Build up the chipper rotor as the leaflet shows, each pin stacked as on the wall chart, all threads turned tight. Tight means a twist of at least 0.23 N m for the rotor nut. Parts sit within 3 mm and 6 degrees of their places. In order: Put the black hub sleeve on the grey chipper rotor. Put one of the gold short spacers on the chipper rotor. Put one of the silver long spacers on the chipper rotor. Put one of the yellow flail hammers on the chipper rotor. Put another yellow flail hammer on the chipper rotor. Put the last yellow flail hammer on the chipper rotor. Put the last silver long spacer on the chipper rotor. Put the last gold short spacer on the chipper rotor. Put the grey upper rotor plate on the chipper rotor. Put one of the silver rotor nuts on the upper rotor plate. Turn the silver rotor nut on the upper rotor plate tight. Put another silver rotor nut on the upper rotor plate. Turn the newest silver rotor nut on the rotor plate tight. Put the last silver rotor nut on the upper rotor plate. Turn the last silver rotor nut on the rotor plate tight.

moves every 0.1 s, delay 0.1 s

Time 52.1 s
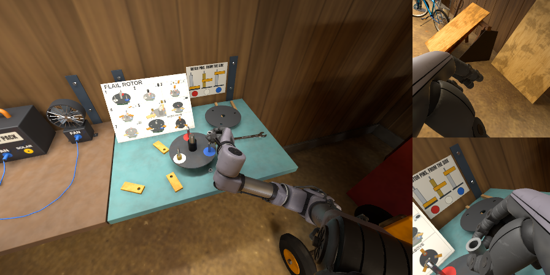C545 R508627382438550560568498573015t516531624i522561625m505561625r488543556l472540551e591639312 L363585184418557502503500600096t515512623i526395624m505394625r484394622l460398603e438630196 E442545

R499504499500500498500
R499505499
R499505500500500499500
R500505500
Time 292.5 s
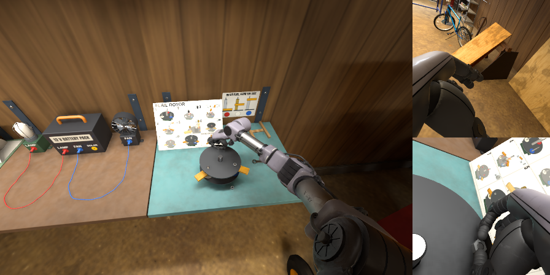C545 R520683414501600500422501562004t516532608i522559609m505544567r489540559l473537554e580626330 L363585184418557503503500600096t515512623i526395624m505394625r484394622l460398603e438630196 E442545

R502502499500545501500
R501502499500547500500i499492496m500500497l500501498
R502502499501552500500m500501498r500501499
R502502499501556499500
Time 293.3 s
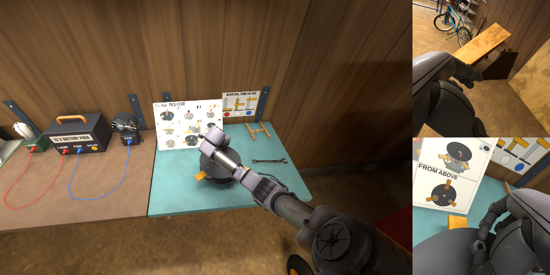C545 R521683414499600500559501581005t515531608i522558609m505545563r488542556l472540551e550637323 L363585184418557502503500600096t515512623i526395624m505394625r484394622l460398603e438630196 E442545

R500501498500541498500t500502499i500498499
R500501498500523498500t501500500i500501500
R501501499500505499500t501499500
R501501500500489500500i500502500
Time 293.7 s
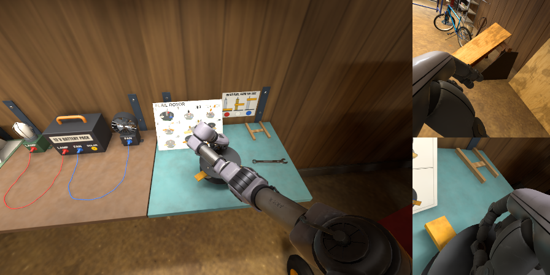C545 R520683413500600500585500553006t516531607i522559609m505545563r488542556l472540551e536631326 L363585184418557502503500600096t515512623i526395624m505394625r484394622l460398603e438630196 E442545

R501501501500469500500t500498500i500502500
R501501501500453500500t500496500i501503500
R501500501500444500500t500496500i501504500
R500499501500443500500
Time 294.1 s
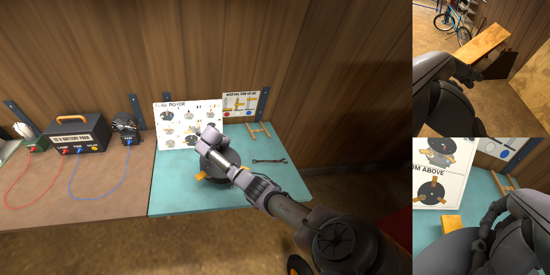C545 R521684414501600499539500592012t516527607i522562609m505545563r488542556l472540551e556639322 L363585184418557503503500600096t515512623i526395624m505394625r484394622l460398603e438629196 E442545

R499499502500443501500t500500501i500503501m500499505r500499504l500499504
R499499502500443502500m500498507r500499505
R499499501500447502500m500498507r500499505l500499505
R498498501500450502500i500501500m500500506r500499505l500499505
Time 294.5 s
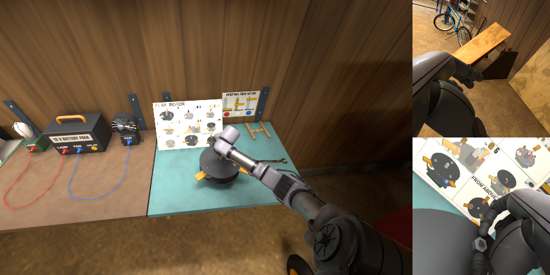C545 R520684414501600500460501592012t516527608i523565610m505543569r488541561l473538555e578633325 L363585184418557503503500600096t515512623i526395624m505394625r484394622l460398603e438630196 E442545

R498498501499453501500m500500504r500499505
R499499501499455501500
R499498501500459501500t500502500i500498500m500500502r500500502l500500501
R499498501500474502500t500505500i500495500
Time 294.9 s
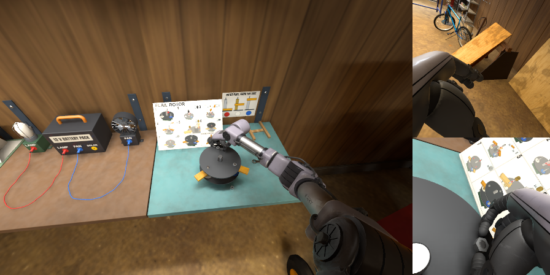C545 R520684414501600500412501548012t516528608i523565610m505543574r489540566l473538559e577625332 L363585184418557502503500600096t515512623i526395624m505394625r484394622l460398603e438630196 E442545

R499498500500490502500
Ri500495500
R500500500t500502500
Rt500502500i500500499
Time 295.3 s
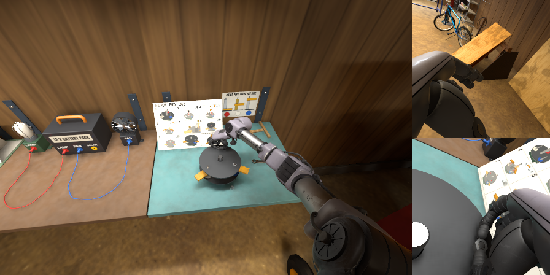C545 R520684414500600500409500540005t516532609i522560610m505543574r489540566l473538559e576624333 L363585184418557502503500600096t515512623i526395624m505394625r484394622l460398603e438630196 E442545

Rt500499499i500498499
Rt500503498i499495498m500500498r500500498l500500499
Rt500506497i499492497m500500497r500500497l500500497
Rm500500497r500500497
R501500500500503499500t501508497i499492496m500500497r500500497l500500498
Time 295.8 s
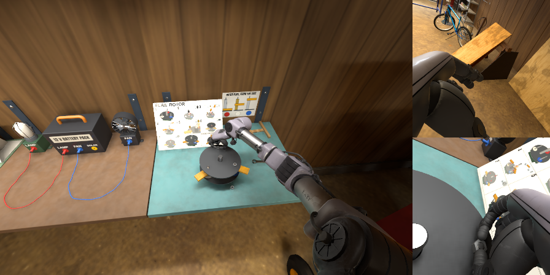C545 R520684414500600500409500541004t515532608i522558609m505543572r489540564l473538557e575624333 L363585184418557503503500600096t515512623i526395624m505394625r484394622l460398603e438630196 E442545

R501501500500518499500m500500497r500500497l500500498
R502501500500534499500m500500497r500500497l500500498
R502501500500542500500m500500497r500500497l500500498
R502501500500546501500
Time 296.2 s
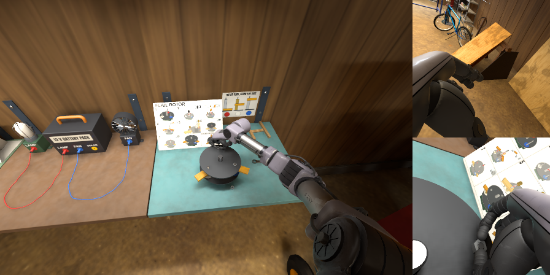C545 R520684414501600500427501568004t515532608i522559610m505543568r489540560l473538555e580628329 L363585184418557503503500600096t515512623i526395624m505394625r484394622l460398603e438630196 E442545

R502501499501548501500m500500497r500501497l500501498
R502501499501552500500
R502502499500555499500m500500497l500501498
R502502499500557499500t501507498m500501498r500501499
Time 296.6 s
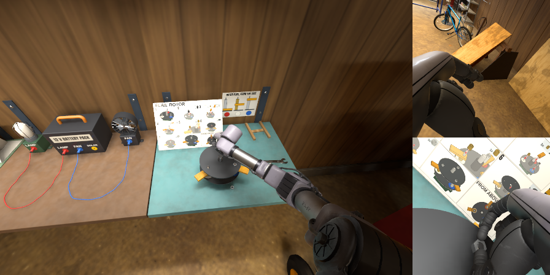C545 R520684414499600500491500600004t515532608i522559610m505544565r488541557l473539553e569637323 L363585184418557502503500600096t515512623i526395624m505394625r484394622l460398603e438630196 E442545

R502502499500557499500m500501498r500502499l500501499
R501502498500557499500m500501499l500501499
R501502498500555499500t501506498i500495497
R500501498500540498500t501502499i500498499r500499500
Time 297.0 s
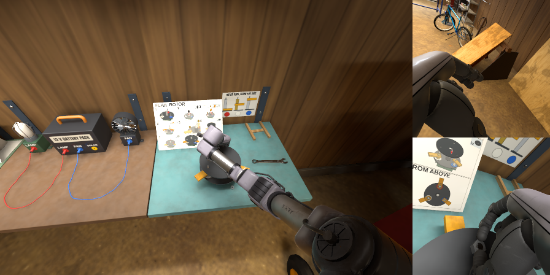C545 R521684414499600500567501574005t515531608i522558609m505545563r488543556l472540551e543635324 L363585184418557502503500600096t515512623i526395624m505394625r484394622l460398603e439630196 E442545

R500501498500524498500t501500500i500501500m500499501l500499501
R501501499500505499500i500501500
R501501500499489500500t500499500i500502500
R501502501499469500500t500498500i500502500
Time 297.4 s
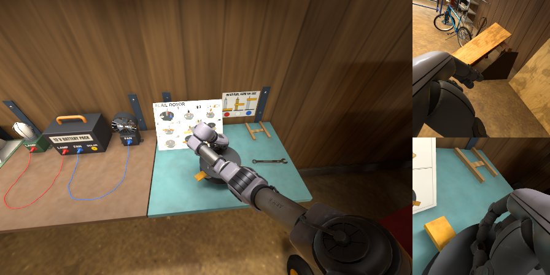C545 R521684413500600500584500555006t515531608i522559609m505544564r488542556l473539552e538632325 L363585184418557502503500600096t515512623i526395624m505394625r484394622l460398603e438630196 E442545

R501501501500452500500t500496500i501504500
R501500501500444500500t500494501i501506500m500500503r500499503l500499502
R500500501500443500500m500500506r500499505l500499504
R498499502500442501500t500499500m500500506r500500507l500499505
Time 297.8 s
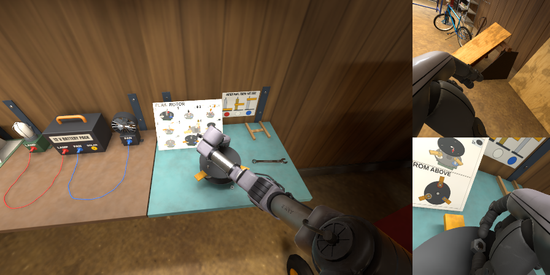C545 R521684414501600499530500595013t515526608i522564609m505544566r488541557l473538553e562639322 L363585184418557503503500600096t515512623i526395624m505394625r484394622l460398603e438629196 E442545

R498499501500443502500t500502500m500500506r500499506l500500505
R499498501500447502500m500500504r500499505l500500503
R499498501500450502500m500500503l500500502
R499499501499453501500
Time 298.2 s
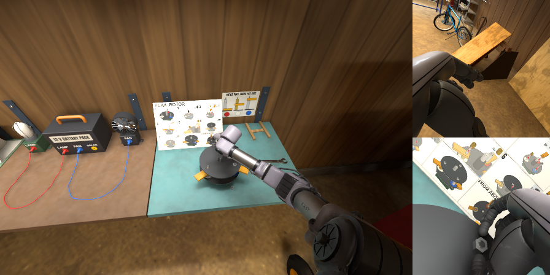C545 R520684414501600500452501588013t515526609i523566609m505543573r489540565l473538559e580630327 L363585184418557503503500600096t515512623i526395624m505394625r484394622l460398603e438630196 E442545

R499499501499456501500m500500501
R498498501500459502500
R498497501500474502500
R499498500500490501500
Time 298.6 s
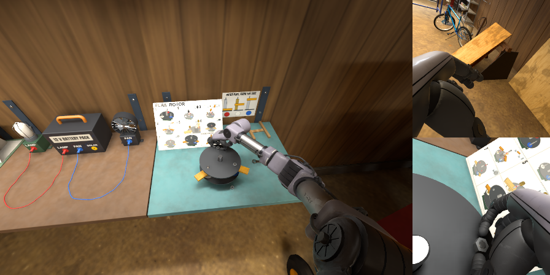C545 R520684414501600500410500544013t515527609i523566609m505543574r489540566l473538559e576624333 L363585184418557502503500600096t515512623i526395624m505394625r484394622l460398603e438630196 E442545

hold
hold
R500500501t500501500i500499500
R500500501499504500500t500505500i499495500
